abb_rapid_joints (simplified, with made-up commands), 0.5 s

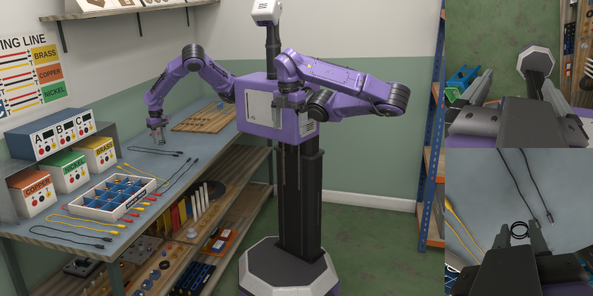R joints 134 -10 -55 121 73 -60 22, 338 -491 94, 0 -1 -100, -100 1 0, 36. L joints 152 77 66 130 -1 -141 111, 317 280 301, 0 0 -100, 0 -100 0, 94. Torso joints 713. Base. Camera 1254 1003 714, -61 -70 -37, -73 68 -8
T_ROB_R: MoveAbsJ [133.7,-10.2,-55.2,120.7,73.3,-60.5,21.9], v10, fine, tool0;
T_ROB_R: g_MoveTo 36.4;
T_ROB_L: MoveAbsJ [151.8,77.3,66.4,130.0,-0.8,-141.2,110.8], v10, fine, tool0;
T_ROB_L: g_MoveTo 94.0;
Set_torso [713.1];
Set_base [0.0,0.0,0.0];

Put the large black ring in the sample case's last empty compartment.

T_ROB_R: MoveAbsJ [137.5,-13.6,-35.9,108.5,60.1,-57.6,42.0], v300, fine, tool0;
T_ROB_R: g_MoveTo 0.0;
T_ROB_L: MoveAbsJ [151.7,77.4,66.4,130.1,-1.0,-141.1,110.7], v10, fine, tool0;
